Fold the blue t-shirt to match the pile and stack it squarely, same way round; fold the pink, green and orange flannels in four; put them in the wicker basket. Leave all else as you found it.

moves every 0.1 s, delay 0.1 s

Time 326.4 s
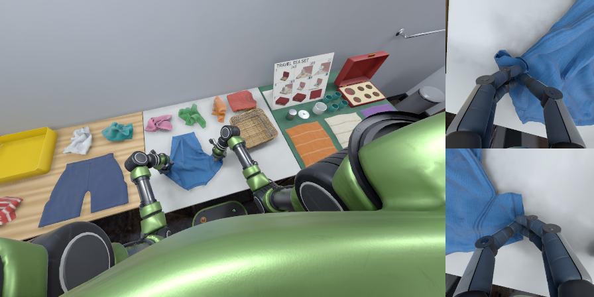C564 R495714337496600506571499571000t500495645i512502647m488505648e546655268 L422709318500600500580500560000t500505646i512495647m488493648e444655229

R501496499 L499492498
hold
hold
L500499499
hold
hold
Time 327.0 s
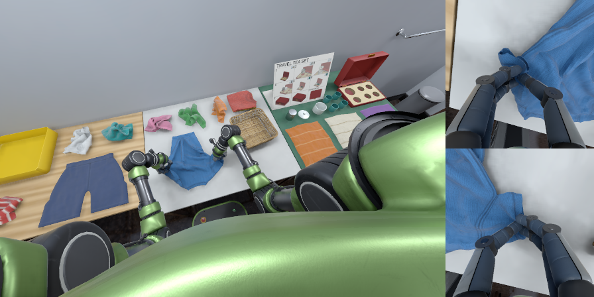C564 R495713337496600506571499571000t500495645i512502647m488505648e546655268 L421706318500600500580500560000t500505646i512495647m488493648e444655229

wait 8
R501499499 L498497497501498500500
R502499499500501500500 L496494495502497499500
R503498498 L492492492503494499500
R503498497500502500500 L490491490503493498500
R504497497500502500500 L488493488504491498500
R505498497500503500500 L487494487504490498500
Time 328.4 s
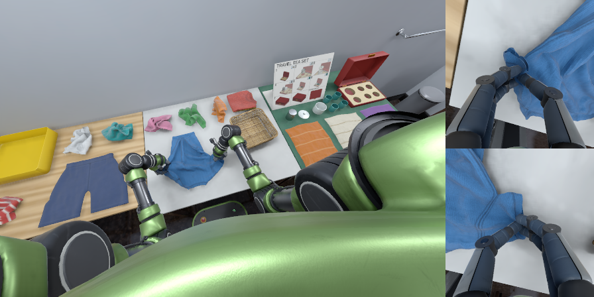C564 R496712337496600506572499570000t500495645i512502647m488505648e547655267 L418704315502600503576497565000t500505646i512495647m488493648e446655226

R507498497500504500500 L486499485504489497500
R509499496500505500500 L486502485504488497500
R511499495500506500500 L487506485504487497500
R512500495500506501500 L488509485504487497500
R512500496500506501500 L489511486504488498500
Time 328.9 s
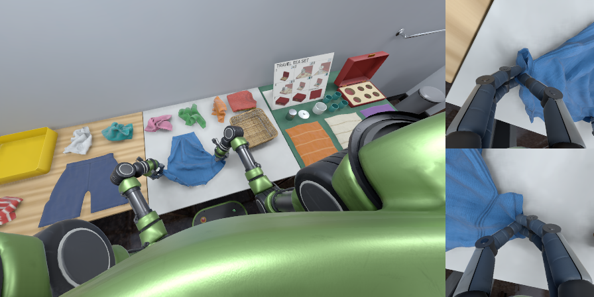C564 R500712335496600506576499565000t500495645i512502647m488505648e548655263 L413704310505599510563489577000t500505646i512495647m488493648e450654221

R511500496500505501500 L490513487503490498500
R510501496500505500500 L492514489503492498500
R508502496500504500500 L493515490502493498500
R506502497500503500500 L495513492502494499500m500525486
R505502497500503500500 L496510494501496499500
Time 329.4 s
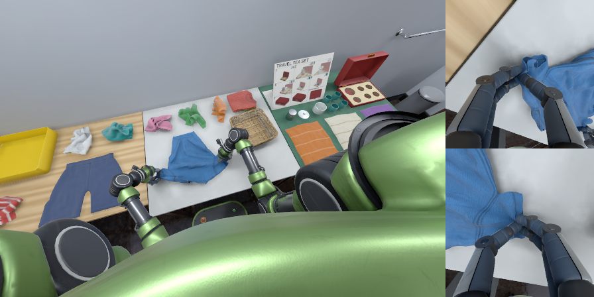C564 R503712334496600506581500559000t500495645i512502647m488505648e550655260 L409710306507599515552484584000t500505646i512495647m488493648e454654219

L498506496t500470480
L499503498500499500500
Ri500478487
hold
hold
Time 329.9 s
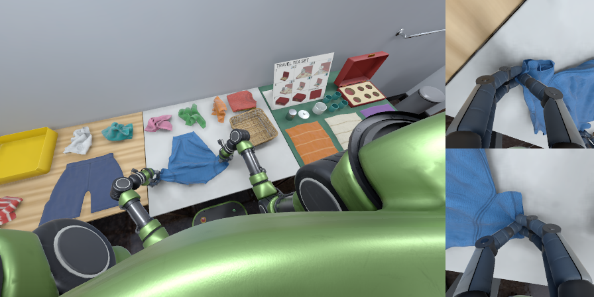C564 R504713334496600506582500558000t500495645i512502647m488505648e550655259 L408712305507599515549483585000t500505646i512495647m488493648e455654219

hold
hold
hold
hold
R498495499500501500500 L502500500
R495491499500502500500 L504502501501501500500
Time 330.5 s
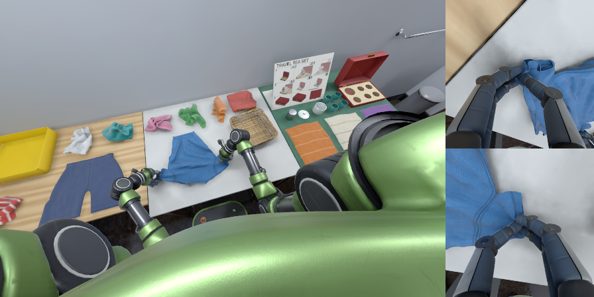C564 R504713334496600506582500557000t500495645i512502647m488505648e550655259 L408712305507599515549483585000t500505646i512495647m488493648e455654219

R490485498500503500500 L506503502501502500500
R486481498500505500500 L506503502501503500500
R482477496500507499500 L504502502
R479475496500509498500
R477475494500511498500 L501500500500501500500
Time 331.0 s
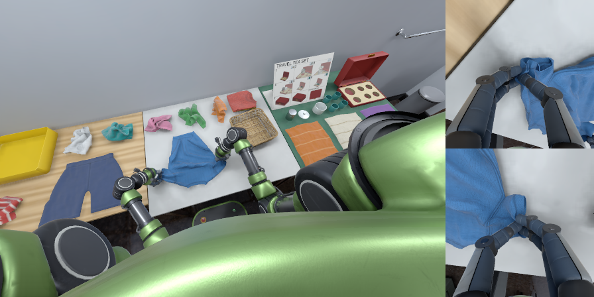C564 R498705333498600506586499551000t500495645i512502647m488505648e550655260 L410714306507598516552482584000t500505646i512495647m488493648e454654218

R476476494501511497500
R474480493501511497500
R472484494501511496500
R470489493501512495500
R468491493501512494500
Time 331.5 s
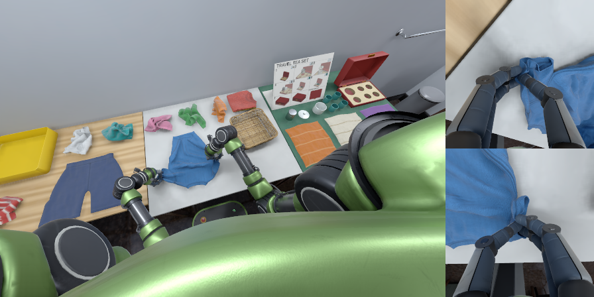C564 R487697331505600507593493536000t500495645i512502647m488505648e548655262 L410714306507598516552483583000t500505646i512495647m488493648e454654219

R467493492502511493500
R467494491502511493500
R467496491501511493500
R467499491501511493500
R467503491501511493500t500525484
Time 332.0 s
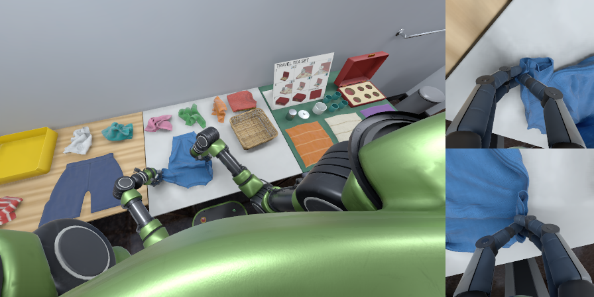C564 R474695328517598507596482520000t500497644i512499645m488505648e541654268 L410714306507598516552483583000t500505646i512495647m488493648e454654219

R468507491501511493500
R468510492500511493500
R470513492500511492500
R471514493500510493500
R472516492500510493500
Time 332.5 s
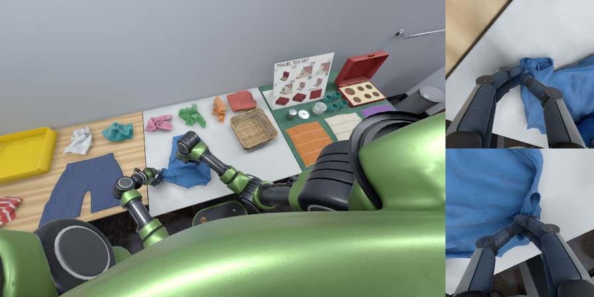C564 R461700324529596504596471505000t500497644i512499645m488505648e531652273 L410714306507598516552483583000t500505646i512495647m488493648e455654218

R474518493501509494500
R476521493501508494500
R479523494501506495500
R483523495501505495500
R489520496501503496500
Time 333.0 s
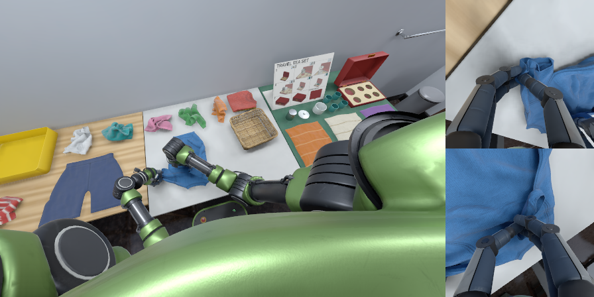C564 R451709322538592501592462494000t500498644i512499645m488505648e520649277 L410714306508598516552483583000t500505646i512495647m488493648e455654218

R493516497501502497500
R497510498
Rm500480488
Rt500520486i500483490
hold
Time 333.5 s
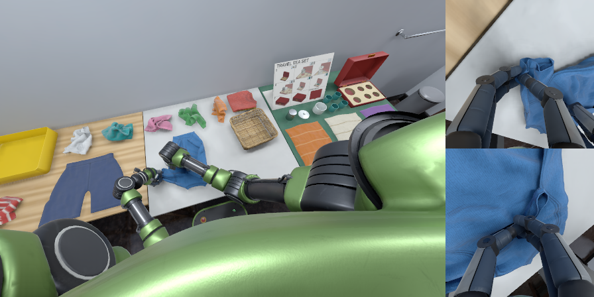C564 R449713321541591501591459492000t500501642i512498645m488500646e517647278 L410714306508598516552483583000t500505646i512495647m488493648e455654218

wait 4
R499500500t500520487
R498500500t500511492i500491494m500489492
R495499500t500493500i500508500m500506499
R494498500t500481503i500515501m500514500
R492498500t500481504i500517502m500516501
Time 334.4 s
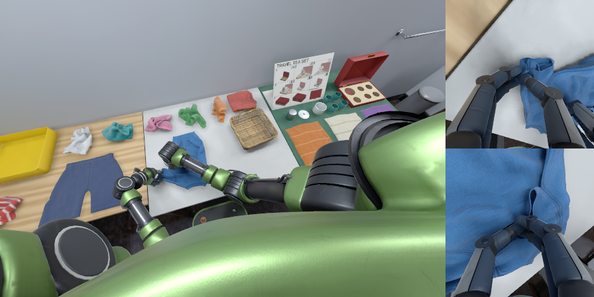C564 R447713322541591500591459492000t500496642i512503644m488505645e516647278 L410714306508598516552483583000t500505646i512495647m488493648e455654218

R490497500i500516503m500514502
R488497500i500509501
R487496499
R489490499499499503500m500502500
R493484499499498506500
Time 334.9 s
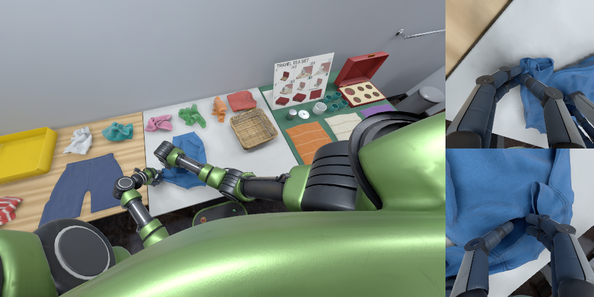C564 R442712322540592500591460492021t500481646i512519646m488518647e512644280 L410714305508598516552483583000t500505646i512495647m488493648e455654218

R498478500499497510500
R503475502499496511500
R511473508499495512500
R521474513498494511500
R532476519498493510500
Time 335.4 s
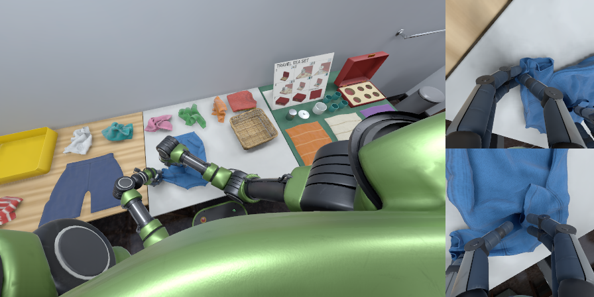C564 R444702324526597501597474498021t500480646i512519646m488519647e520648278 L410714306508598516552482583000t500505646i512495647m488493648e455654219

R539479523499493510500
R544483525499493510500
R545487525499494510500
R542492525499494508500
R539496525499495506500
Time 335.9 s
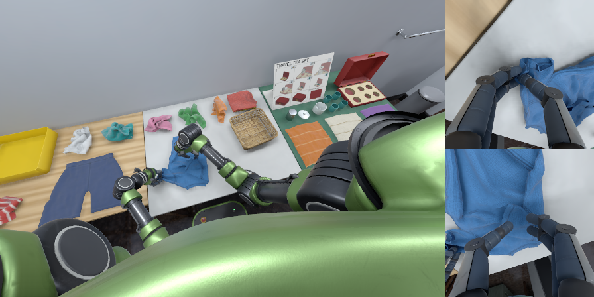C564 R460695334511599501599489508021t500480646i512519646m488519647e533652276 L410714306508598516552482583000t500505646i512495647m488493648e455654218

R536499526499495504500
R535500527500495503500
R534500528500495503500
R534499528500495503500
R534499529499496503500
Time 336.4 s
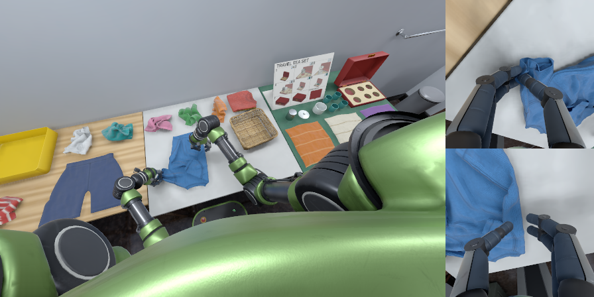C564 R475695346505600501599495516021t500480646i512519646m488519647e537653278 L410714305508598516552483583000t500505646i512495647m488493648e455654218

R534499530499496503500
R532499530500496503500
R530500529500496502500
R525500524500496502500
R519499518
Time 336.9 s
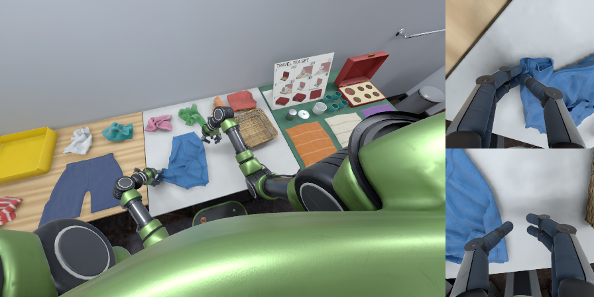C564 R487695358501600500598499522021t500480646i512519646m488519647e539651284 L410714305508598516552483583000t500505646i512495647m488493648e454654218

R512499511
hold
L500499499
hold
hold
L501494500499501501500
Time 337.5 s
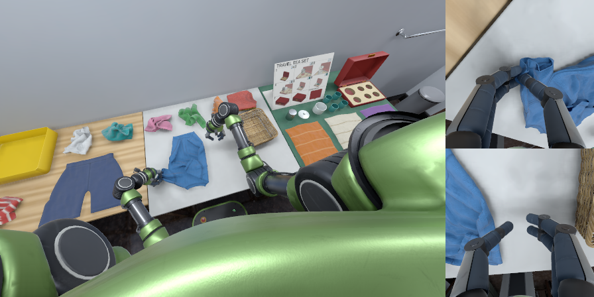C564 R490695361500600500597500523021t500480646i512519646m488519647e539651285 L410714305507598516552483583000t500505646i512495647m488493648e455654218

L503488500499503501500
L505481501498505502500
L508476502498507502500
L512473504497510504500
L516472506497513505500
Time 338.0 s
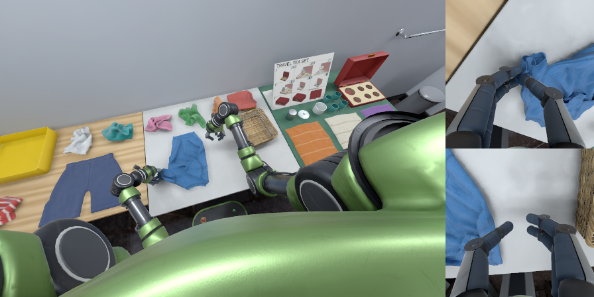C564 R490695361500600500597500523021t500480646i512519646m488519647e539651285 L412706306506599513559486580000t500505646i512495647m488493648e453654218

L521473507496515506500
L525474508496516507500
L528479508496517507500
L529483508497517507500
L531487509497518507500
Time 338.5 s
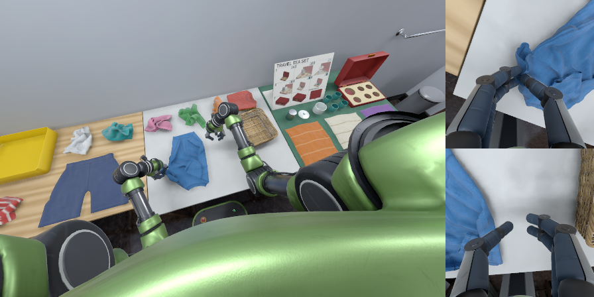C564 R490695361500600500597500523021t500480646i512519646m488519647e539651285 L422697309498600507577497564000t500505646i512495647m488493648e450654219

L532490510498518507500
L533492510498518507500
L534495510498518507500
L535497510498518508500
L535500510497517508500
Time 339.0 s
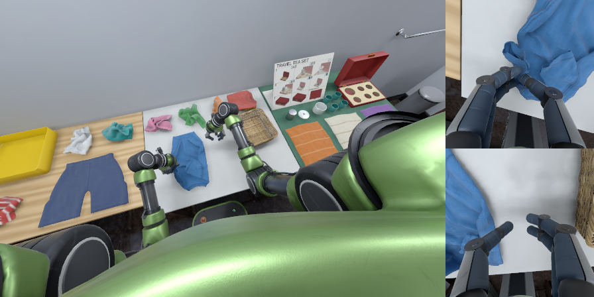C564 R490695361500600500597500523021t500480646i512519646m488519647e539651285 L435694314488599505590509542000t500505646i512495647m488493648e446655221

L534503510497516508500
L534507510496516508500
L533510509496516508500i500521488
L533512509496516508500
L531514508496515507500
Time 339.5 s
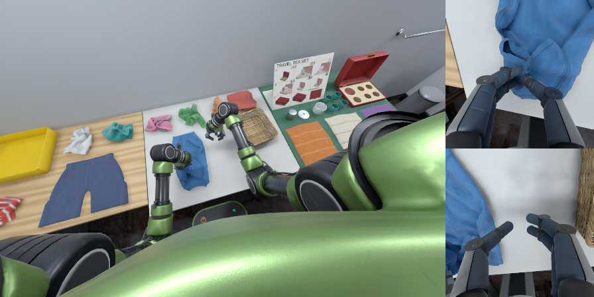C564 R490695361500600500597500523021t500480646i512519646m488519647e539651285 L449697318477597504596522519000t500505646i512496646m488493648e443655228

L530515507496514507500
L528519506496514507500
L526521506496513507500
L523523505497511507500
L519523504498509506500
